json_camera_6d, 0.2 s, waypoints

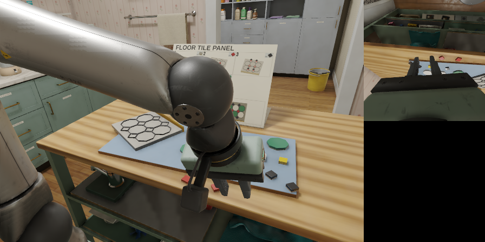R 93 118 397, 34 67 66, -90 3 43, 28. Camera 411, -7 -89 -45
{"arm": {"position": [0.093, 0.118, 0.397], "rotation": [-0.272, 0.741, -0.614, -0.900, 0.029, 0.434], "gripper": 0.028}}

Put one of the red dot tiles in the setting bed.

{"arm": {"position": [0.091, 0.118, 0.408], "rotation": [-0.129, 0.720, -0.682, -0.936, 0.140, 0.324], "gripper": 0.028}}
